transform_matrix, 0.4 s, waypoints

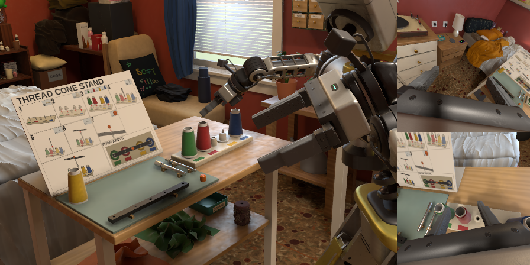R 376 -493 955, 70 -27 -66, -36 -93 0, 62. L 299 381 1184, 88 -9 -46, -3 -99 12, 110. Base. Camera 371 958 1407, 2 -94 -34, -100 -1 -4
right matrix: 0.618 -0.357 0.701 0.376 -0.239 -0.934 -0.265 -0.493 0.749 -0.004 -0.662 0.955; gripper: 0.062
left matrix: 0.469 -0.032 0.882 0.299 0.094 -0.992 -0.086 0.381 0.878 0.123 -0.462 1.184; gripper: 0.110
base: 0.000 0.000 0.000

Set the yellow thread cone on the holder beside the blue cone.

right matrix: 0.646 -0.181 0.742 0.488 -0.121 -0.984 -0.134 -0.391 0.754 -0.003 -0.657 0.961
left matrix: 0.469 -0.033 0.883 0.299 0.094 -0.992 -0.086 0.381 0.878 0.123 -0.462 1.184
